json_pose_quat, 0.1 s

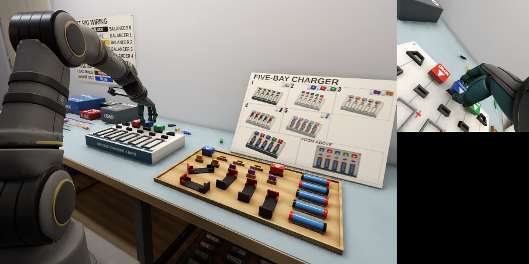R 548 234 891, 0 -2 -100, 100 5 0, 21, tips 13 21 104, 18 54 105, 4 55 106. Base. Camera -40 -338 1130, 82 48 -32, 51 -86 3
{"arm": {"position": [0.548, 0.234, 0.891], "rotation": [0.005, 0.688, 0.726, -0.006], "gripper": 0.021, "thumb": [0.013, 0.021, 0.104], "index": [0.018, 0.054, 0.105], "middle": [0.004, 0.055, 0.106]}, "base": [0.000, 0.000, 0.000]}

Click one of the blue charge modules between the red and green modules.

{"arm": {"position": [0.548, 0.234, 0.885], "rotation": [0.005, 0.688, 0.726, -0.008], "gripper": 0.006, "thumb": [0.016, 0.046, 0.095], "index": [0.017, 0.040, 0.100], "middle": [0.004, 0.046, 0.102]}}
